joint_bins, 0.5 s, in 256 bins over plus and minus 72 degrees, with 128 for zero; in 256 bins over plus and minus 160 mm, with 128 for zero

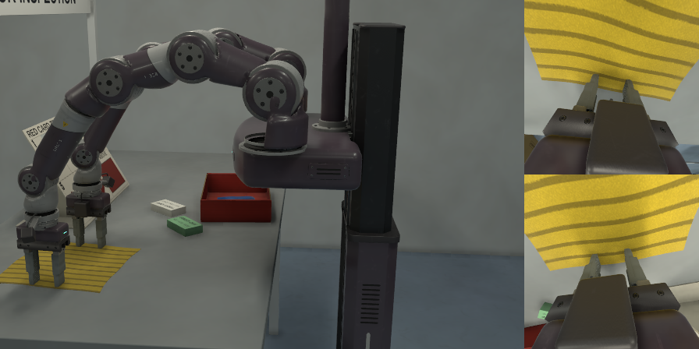R joints -15 70 19 60 0 30 -70, 523 -69 13, 0 0 -100, 99 -10 0, 46. L joints -4 68 27 51 0 34 -91, 544 152 13, 0 0 -100, -100 9 0, 46. Torso joints 788. Base. Camera 7 1346 580, 6 -96 -26, -100 -7 1

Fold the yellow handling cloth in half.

128 128 128 128 128 128 128 113 128 128 128 128 129 128 127 110 128 128 128 128
